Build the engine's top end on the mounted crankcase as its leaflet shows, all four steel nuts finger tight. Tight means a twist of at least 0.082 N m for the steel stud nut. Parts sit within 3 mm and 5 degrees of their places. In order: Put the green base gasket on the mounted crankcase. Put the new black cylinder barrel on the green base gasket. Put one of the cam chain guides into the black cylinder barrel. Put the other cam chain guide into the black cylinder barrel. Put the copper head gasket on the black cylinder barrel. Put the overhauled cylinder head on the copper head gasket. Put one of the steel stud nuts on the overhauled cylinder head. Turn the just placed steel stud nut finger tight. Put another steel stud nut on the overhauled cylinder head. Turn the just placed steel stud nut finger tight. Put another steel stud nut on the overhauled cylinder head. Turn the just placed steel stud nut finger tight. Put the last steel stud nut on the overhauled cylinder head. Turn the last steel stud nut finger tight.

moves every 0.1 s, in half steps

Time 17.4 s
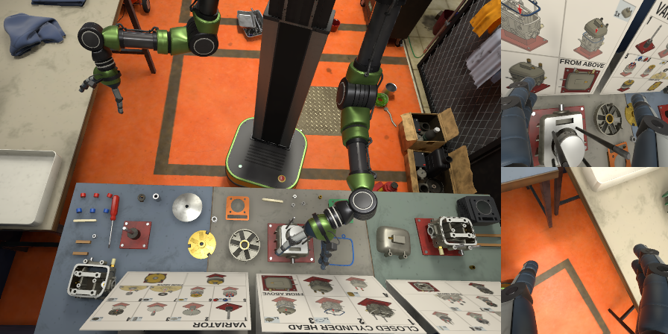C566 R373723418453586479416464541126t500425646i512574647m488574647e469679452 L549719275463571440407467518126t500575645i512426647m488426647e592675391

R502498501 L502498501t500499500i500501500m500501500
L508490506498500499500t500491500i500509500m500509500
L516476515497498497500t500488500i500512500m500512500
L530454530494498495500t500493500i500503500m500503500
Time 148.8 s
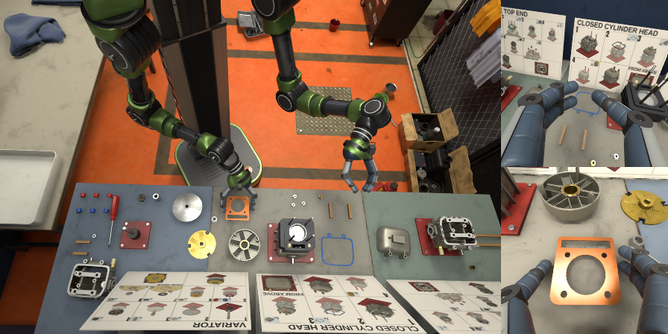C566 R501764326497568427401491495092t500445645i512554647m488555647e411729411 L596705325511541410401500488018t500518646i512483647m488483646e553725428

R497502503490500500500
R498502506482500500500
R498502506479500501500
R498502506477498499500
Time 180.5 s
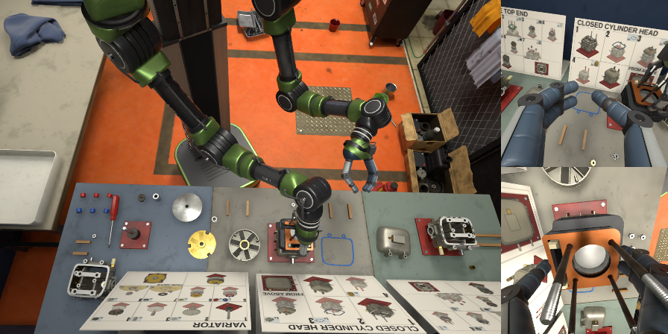C566 R550729293502600504502496600090t500446645i512553647m488553647e484703358 L596705325511541409401500488018t500518646i512483647m488483646e552725429

R496506502
hold
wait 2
Rt500503500i500498500m500498500
Rt500501500i500501500m500501500
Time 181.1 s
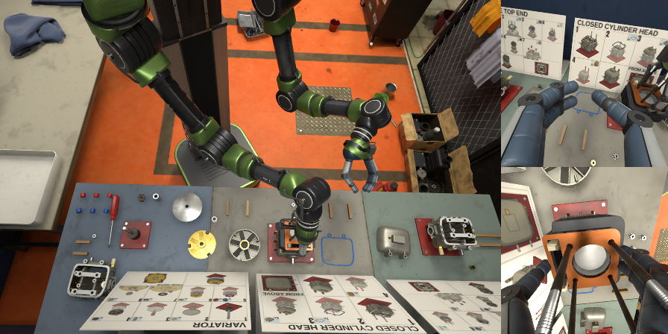C566 R550730294502600504502496600091t500446645i512553647m488553647e484703358 L596705325511541409401500488018t500518646i512483647m488483646e552725429

Rt500499500i500502500m500502500
Rt500497500i500503500m500503500
Rt500496500i500504500m500504500
Rt500492500i500508500m500508500
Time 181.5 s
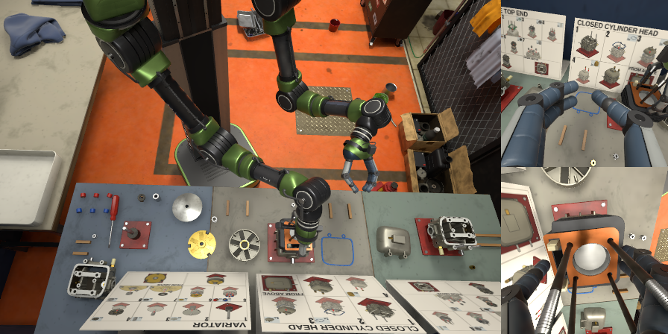C566 R550730294502600504502496600098t500442645i512557647m488557647e484703359 L596705325511541409401500488018t500518646i512483647m488483646e552725429

Rt500485500i500514500m500514500
R497500500t500488501i500511501m500515500
Rt500490501i500511500
Rt500494500
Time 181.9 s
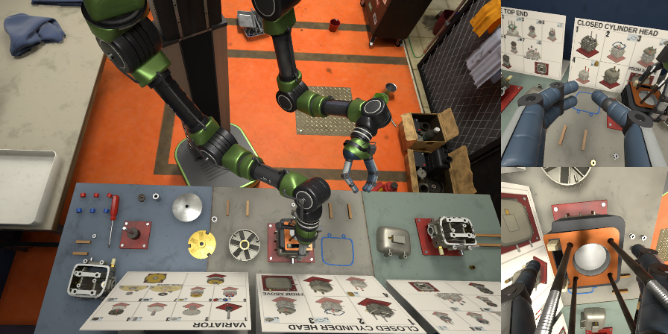C566 R550730294502600504502496600126t500428646i512571647m488573647e484703358 L596705325511541410401500488018t500518646i512483647m488483646e552725429

Rm500501500
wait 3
R497488500
R497470500
R497440500
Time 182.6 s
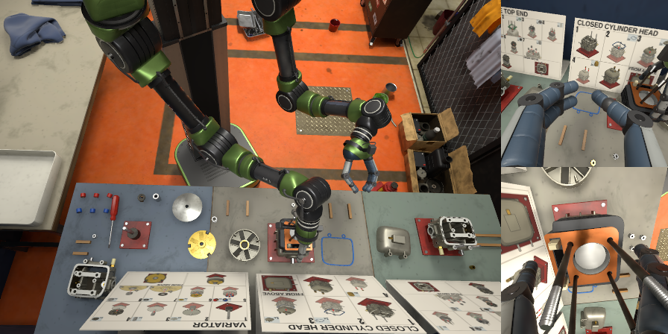C566 R550729293502600504502496600126t500425646i512574647m488574647e484703358 L596705325511541410401500488018t500518646i512483647m488483646e552725429

R497412500
R499392502
R499384502
R497394503
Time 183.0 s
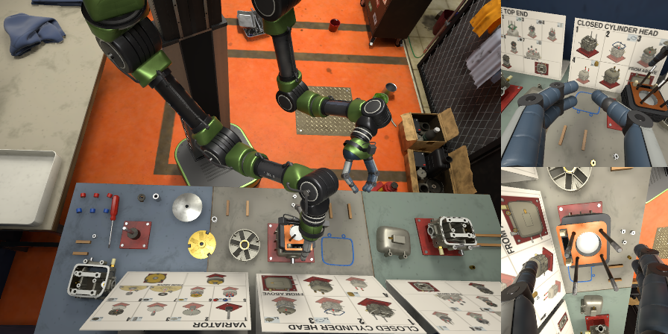C566 R550712293503600504502496600126t500425646i512574647m488574647e488697355 L596705325511541409401500488018t500518646i512483647m488483646e552725429

R496416502
R496446502
R497470500
R497488500
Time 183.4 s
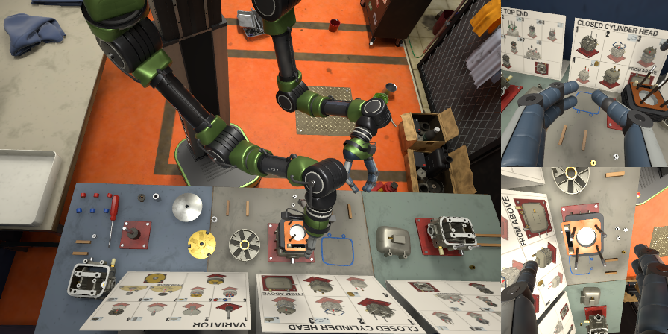C566 R550701294503600504502496600126t500425646i512574647m488574647e491692353 L596705325511541409401500488018t500518646i512483647m488483646e552725429

hold
hold
R480496502498502499500
R458494504494506495500
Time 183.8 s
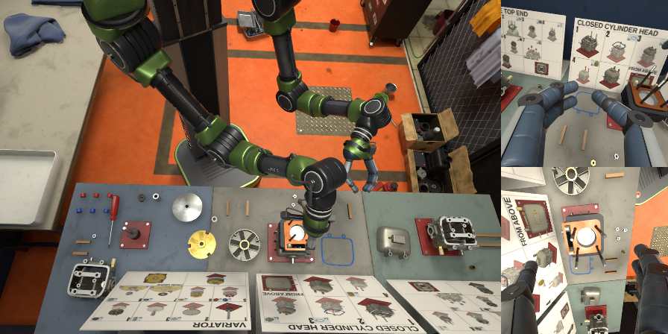C566 R548700294503600503503497600126t500425646i512574647m488574647e491692353 L596705325511541409401500488018t500518646i512483647m488483646e552725429

R425490506489512491500
R397488509485516490500
R367486510482522488500
R348486512477526487500
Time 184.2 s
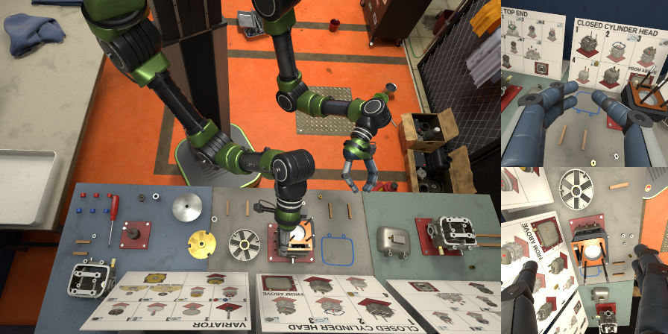C566 R531698294510599493513506599126t500425646i512574647m488574647e482702356 L596705325511541409401500489018t500518646i512483647m488483646e552725429

R332494512477530487500
R328500511480534489500
R325510509484540492500
R326518507485544493500
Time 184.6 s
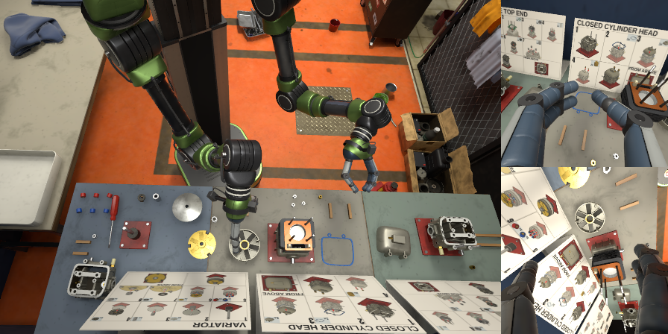C566 R502699295514597479534515593126t500425646i512574647m488574647e467715361 L596705325511541409401500489018t500518646i512483647m488483646e553725428

R324522506487544494500
R324524506488544493500
R324524503488546493500
R327526503489546494500
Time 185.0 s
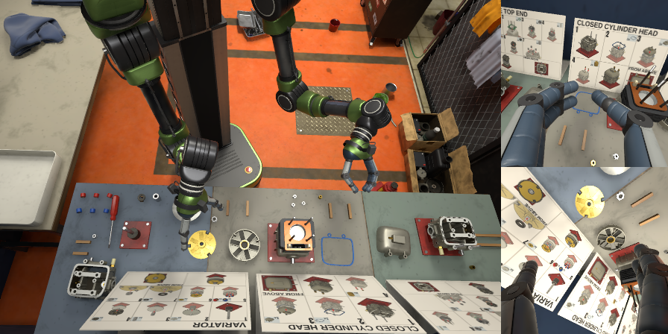C566 R472703295512594468558520579126t500425646i512574647m488574647e451724368 L596705325511541409401500489018t500518646i512483647m488483646e553725428

R328528501494548495500
R329530497497548495500
R333534492501550496500
R336536489503550497500
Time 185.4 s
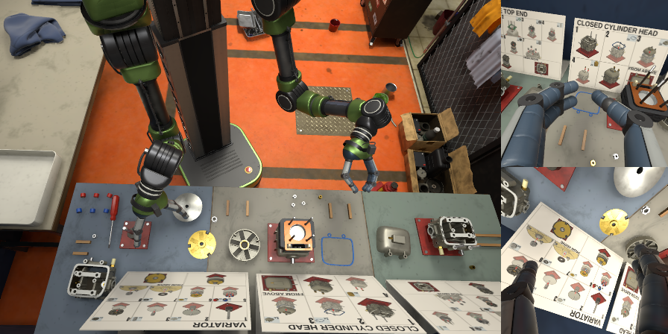C566 R442708294506593464579518559126t500425646i512574647m488574647e439728374 L596705325511541409401500488018t500518646i512483647m488483646e553725428

R338538486507552498500
R339540482511552499500
R340540480513552497500
R343542477515552497500
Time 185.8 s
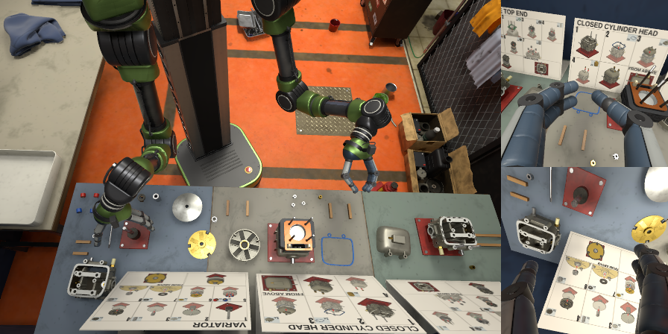C566 R415715291498595469593513534126t500425646i512574647m488574647e432728373 L596705325511541409401500488018t500518646i512483647m488483646e553725428

R350544468517550496500
R363548455519546495500
R385552439521540494500
R404556424522534492500
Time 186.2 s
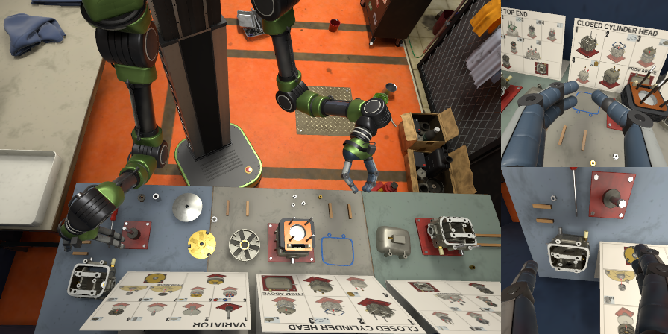C566 R393724283495598482599507510126t500425646i512574647m488574647e424724363 L596705325511541410401501488018t500518646i512483647m488483646e553725428

R423556414523528491500
R439556411523524491500
R452556419521518494500
R466556431515514494500
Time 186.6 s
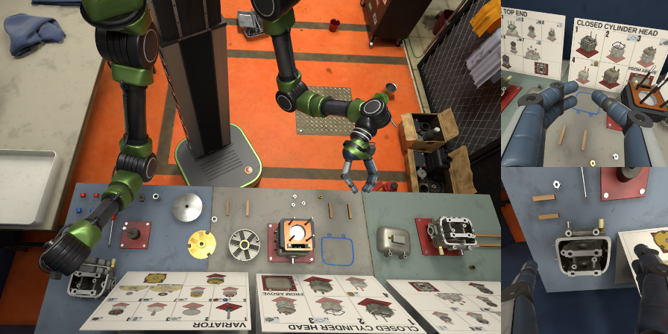C566 R382734268499600496600501497126t500425646i512574647m488574647e418716348 L596705325511541410401501488018t500518646i512483647m488483646e553725428

R481550451511510496500
R491540467
R498524483
hold
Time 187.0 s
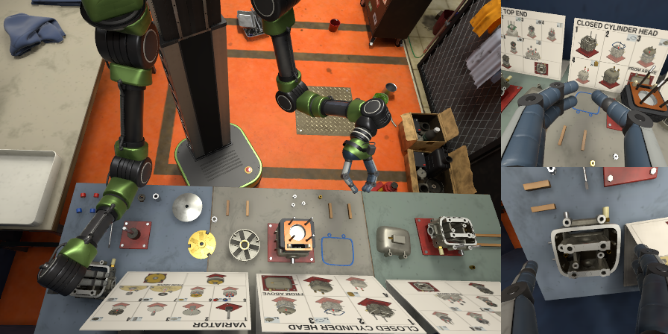C566 R381741263500600500600500493126t500425646i512574647m488574647e416711342 L595705325511541410401501488018t500518646i512483647m488483646e553725428

hold
hold
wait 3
R503498503
hold
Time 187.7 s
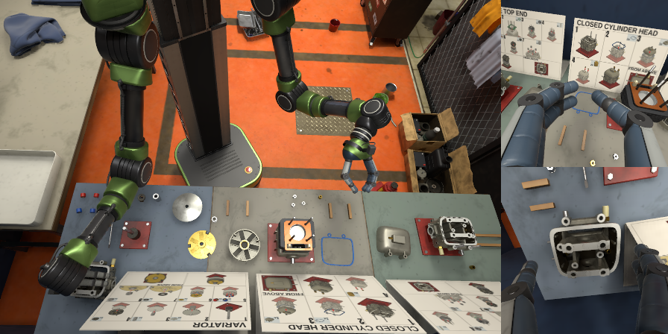C566 R381741262500600500600500493126t500425646i512574647m488574647e417711342 L596705325511541410401501488018t500518646i512483647m488483646e553725428

R503498503
hold
hold
R503514503
R503528503
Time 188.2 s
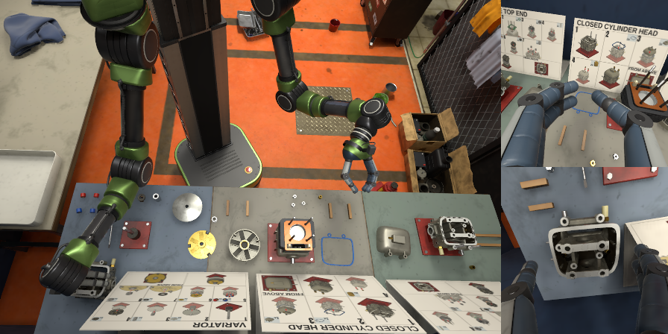C566 R381742262500600500600500493126t500425646i512574647m488574647e417711342 L596705325511541410401501488018t500518646i512483647m488483646e553725428

R505540504
R502544504501500498500
R502542504
R500536503
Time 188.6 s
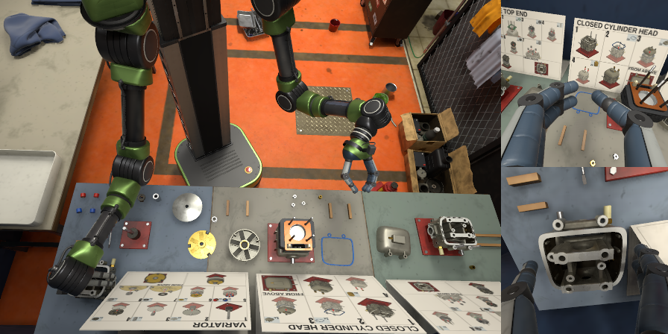C566 R382750263501600501600499493126t500425646i512574647m488574647e417712343 L596705325511541410401501488018t500518646i512483647m488483646e553725428

R500522503
hold
hold
hold
Rt500504500i500495500m500496500
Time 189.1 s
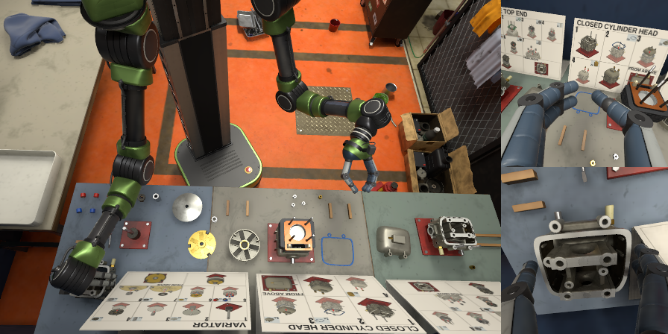C566 R382752263501600500600499493126t500425646i512574647m488574647e417713344 L596705325511541410401501488018t500518646i512483647m488483646e553725428

Rt500505500m500495500
hold
Rt500504500i500496500m500496500
Rt500504500i500496500m500496500
Rt500504500i500496500m500496500
Rt500499500i500501500m500496500
Rt500505501i500496501m500497501
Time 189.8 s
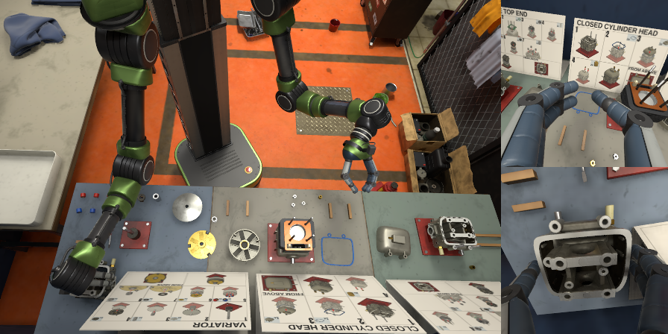C566 R382752263501600500600499493118t500431645i512567647m488565647e417713344 L596705325511541410401501488018t500518646i512483647m488483646e553725428

Rt500519504i500485503m500487503
Rt500533503i500475503m500477503
Rt500537502i500472503m500473503
Rt500536501i500471502m500472502
hold
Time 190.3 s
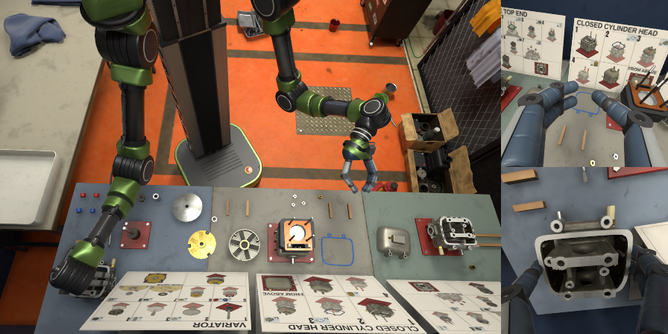C566 R382752263501600500600499493111t500436646i512565647m488564647e417713344 L595705325511541410401501488018t500518646i512483647m488483646e553725428

hold
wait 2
R502490501e503490497 L500492503e501492498
R502476501e503478497 L500478503e501478498
R502458501e503462497 L500460503e501462498
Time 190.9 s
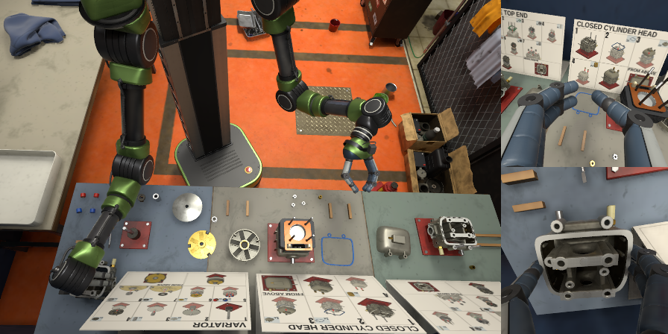C566 R382752263501600501600499493111t500436646i512565647m488564647e417712344 L595704325511541410401501488018t500518646i512483647m488483646e553724428

R500438503e501450496 L502446504e503450497
R500424503e501444496 L502436507e504444495
R502420504e499442494 L502436507e504444495
R500426503e499442494 L502442504e503446497
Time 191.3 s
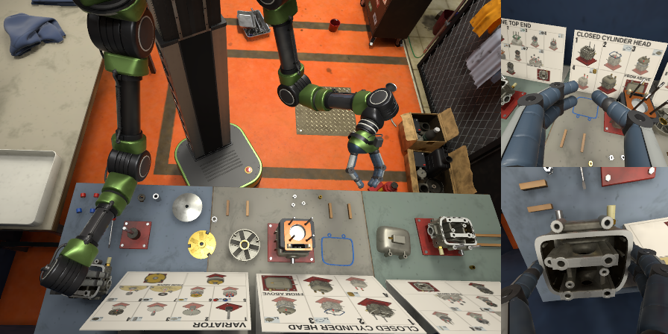C566 R382740263501600501600499493111t500436646i512565647m488564647e417703344 L595692325511541410401501488018t500518646i512483647m488483646e553715428

R500434503e501444496 L500448503e501446498
R500438503e501444496 L500446503e501446498
R500438503e501444496 L502446504e501446498
R500438503e501444496 L502446504e501446498
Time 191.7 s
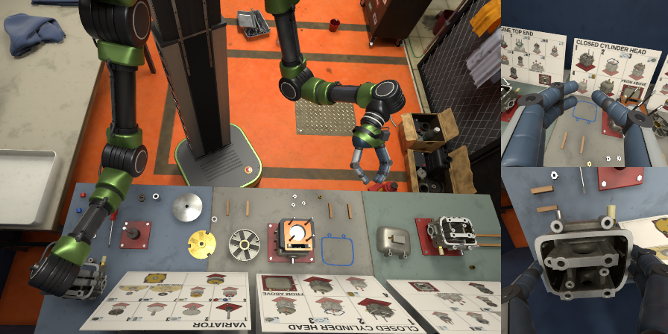C566 R382731262501600501600499493111t500436646i512565647m488564647e417694344 L595683325511541410401501488018t500518646i512483647m488483646e553706428

R502438504e501446496 L502448504e501446498
R502440504e501446496 L501448506e501448498
R502448504e501448498 L501456506e499450502
R500460503e501456498 L501468506e496458502
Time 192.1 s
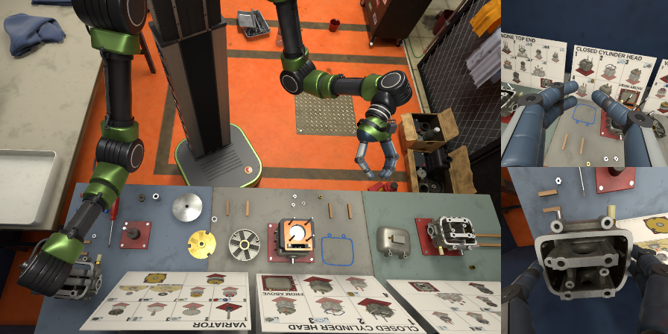C566 R382722262501600501600499493111t500436646i512565647m488564647e417685344 L595675325511541410401501488018t500518646i512483647m488483646e553697428

L502484504
hold
hold
hold
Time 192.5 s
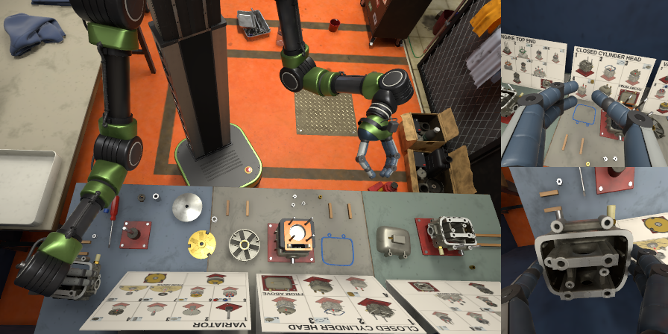C566 R382721262501600501600499493111t500436646i512565647m488564647e417682344 L595674325511541410401501488018t500518646i512483647m488483646e552694429

hold
hold
R503488515
R503486531498496499500
R505484551500492497500
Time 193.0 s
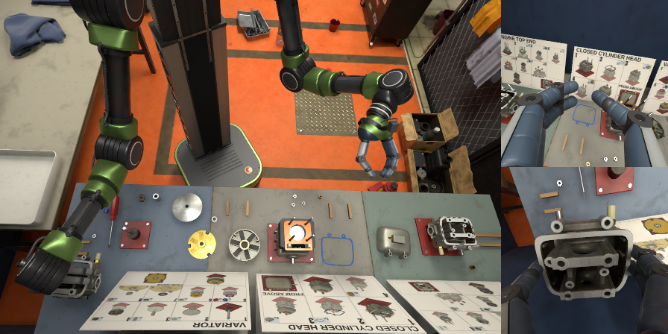C566 R382721264501600501600499494111t500436646i512565647m488564647e418683346 L595674325511541410401501488018t500518646i512483647m488483646e553694428

R505482569500488497500
R509478587501488496500
R512474605499486494500
R519470619495488491500
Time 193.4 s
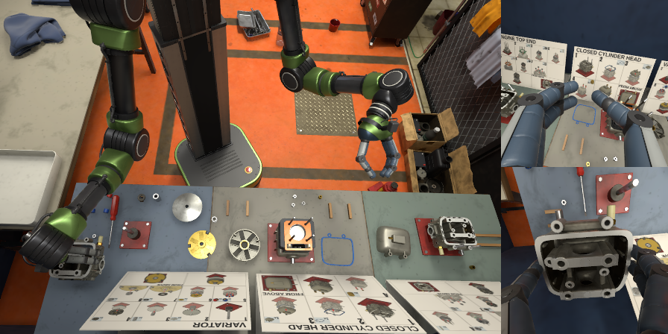C566 R383719277503600501600497501111t500436646i512565647m488564647e419690357 L595674325511541410401501488018t500518646i512483647m488483646e553694428

R525470627490492490500
R538470624483500486500
R548470615478508482500
R556472595474516481500
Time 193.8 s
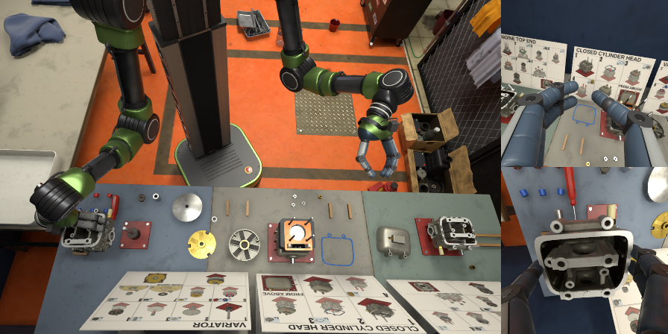C566 R388715298511599492599489503111t500436646i512565647m488564647e423698376 L595673325511541410401501488018t500518646i512483647m488483646e553694428

R560476572471524479500
R561480552472528477500
R559484538473532476500
R558486530473532476500
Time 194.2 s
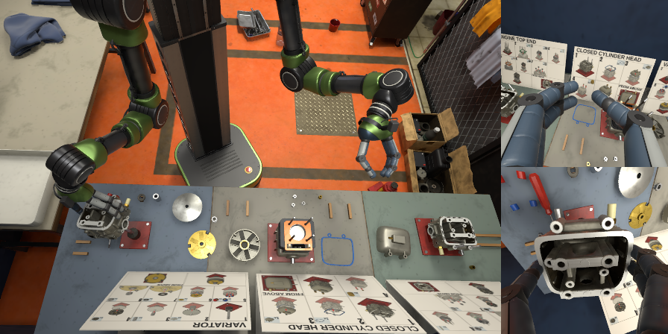C566 R399712308520594474597476491111t500436646i512565647m488564647e427700391 L596674325511541410401501488018t500518646i512483647m488483646e553694428

R558488524473534476500
R558490521476534475500
R559492517478534474500
R560494513480534474500
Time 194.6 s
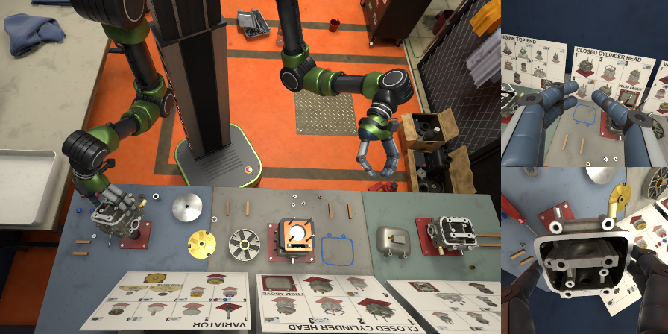C566 R409711310526586456589461476111t500436646i512565647m488564647e431701402 L596674325511541410401501488018t500518646i512483647m488483646e553694428

R561494511482534472500
R561496508484534472500
R561498508486536470500
R560502505487536471500
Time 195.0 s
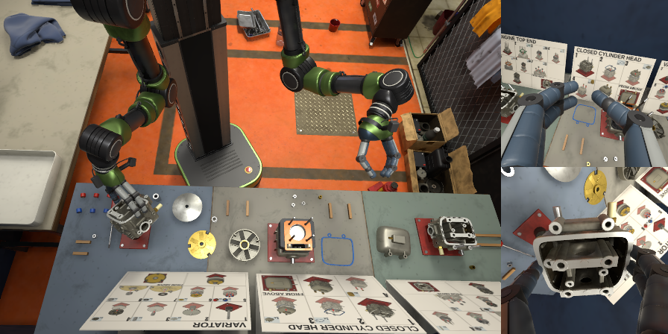C566 R420711311528577442574444463111t500435646i512564647m488563648e432700411 L596674325511541410401501488018t500518646i512483647m488483646e553694428

R561504504488536470500
R563506502490538471500
R563508502493538471500
R564512504496538473500
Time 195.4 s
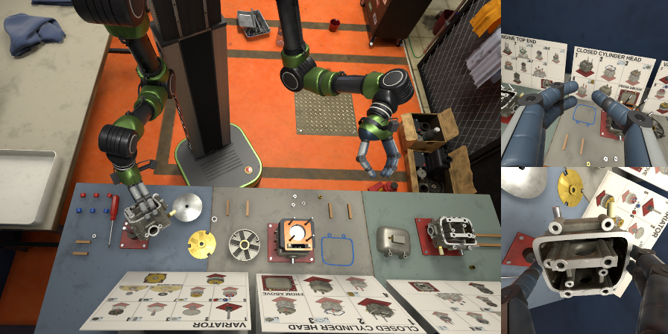C566 R431713311526569432554432451111t500435645i512564647m488563648e431699418 L596674325511541410401501488018t500518646i512483647m488483646e553694428

R564514501500540474500
R564516501502540476500
R562518499503540477500
R560518500505540478500
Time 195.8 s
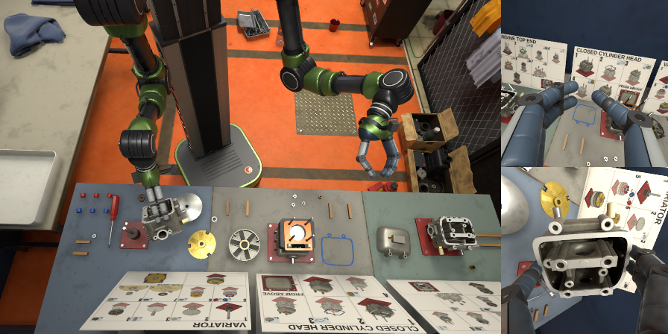C566 R442717310518567428530426439111t500435645i512564647m488563648e427699420 L596674325511541410401501488018t500518646i512483647m488483646e553694428

R560518500506542479500
R560518500508542481500
R558518499508542481500
R557516497508542481500
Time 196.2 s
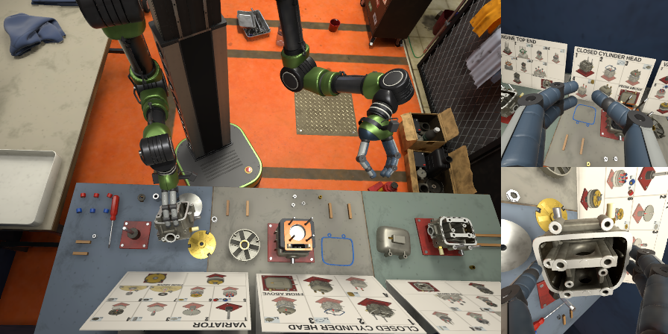C566 R451721310509569428508427432111t500435645i512564647m488563648e425699415 L596674325511541410401501488018t500518646i512483647m488483646e553694428

R557516497508544484500
R557512497508544484500
R555512499510542485500
R552508496510542485500
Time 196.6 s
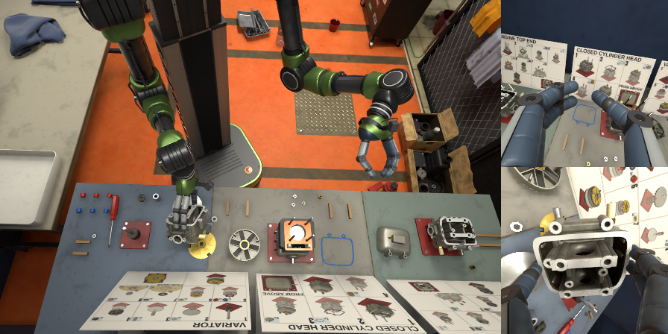C566 R462725309495573432479433429111t500435645i512563647m488563648e426700408 L596674325511541410401501488018t500518646i512483647m488483646e553694428

R553506495510542485500
R553500495510544485500t500536502i500474503m500474502
R552498496511544486500
R551492495511542486500
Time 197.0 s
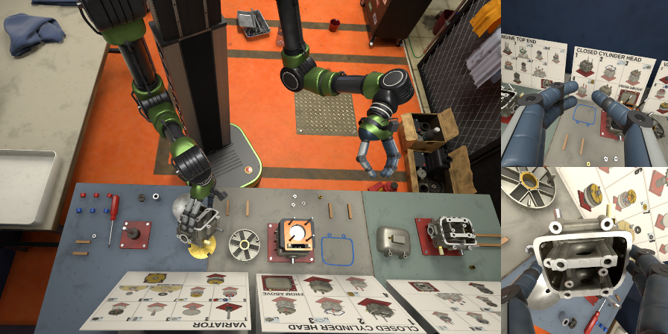C566 R471727307485579440455441433111t500435645i512564647m488563648e430701399 L596674325511541410401501488018t500518646i512483647m488483646e553694428

R550486492510542485500
R550476492511540483500
R549470491512540482500
R547462490514540480500
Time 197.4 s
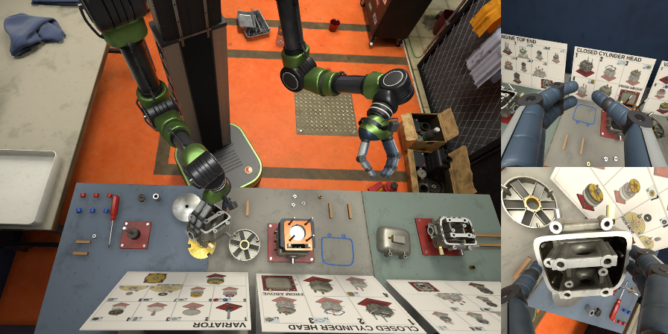C566 R480725306479585451434451443111t500435645i512564647m488563648e436700390 L596674325511541410401500488018t500518646i512483647m488483646e553694428

R547456490515538479500
R546448488516538477500
R546442488516536477500
R544434487517536476500
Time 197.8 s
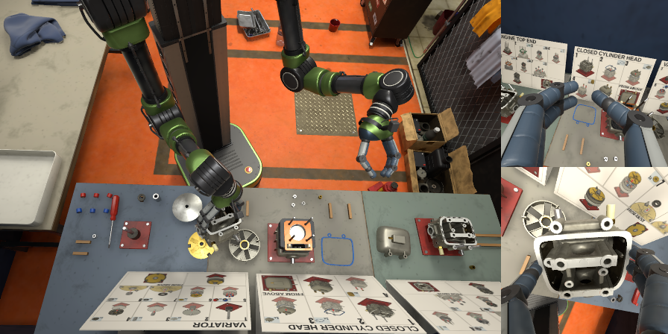C566 R488718304481592465416466457111t500435645i512564647m488563648e442698381 L596674325511541410401500488018t500518646i512483647m488483646e553694428

R544430487519534474500
R544424487520532475500
R545420486522532474500
R550416484523530475500
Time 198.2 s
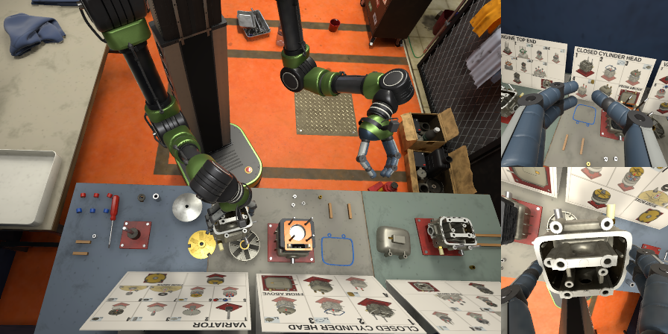C566 R497706301490597480405484472111t500435646i512564647m488563648e448694370 L596674325511541410401500488018t500518646i512483647m488483646e553694428

R554414482524530473500
R562410481526530475500
R572408481526528475500
R588414481522526479500
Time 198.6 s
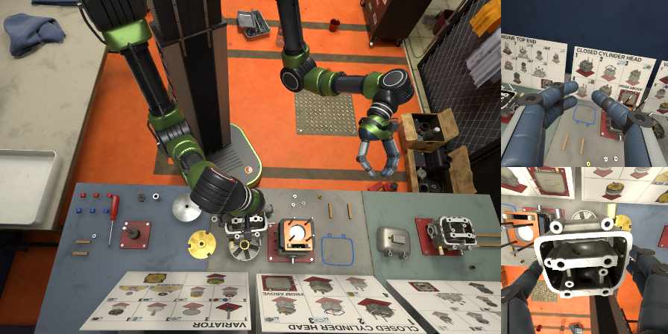C566 R508692298502600496401502489111t500435646i512564647m488563647e454688359 L596674325511541410401500488018t500518646i512483647m488483646e552694428

R595426482520522485500
R570450487513514490500
R537470496
hold
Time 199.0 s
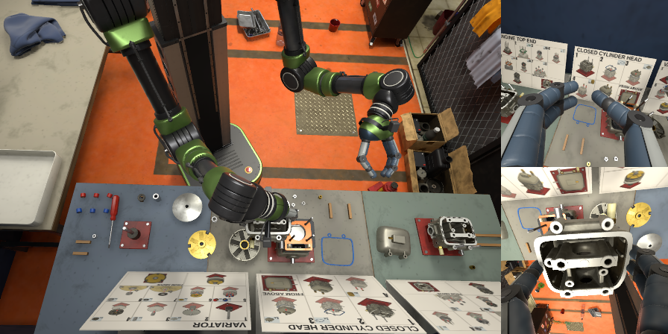C566 R521684296509599505400509499111t500435646i512564647m488563647e461681351 L596674325511541410401500488018t500518646i512483647m488483646e552694429

hold
hold
R496494502
hold
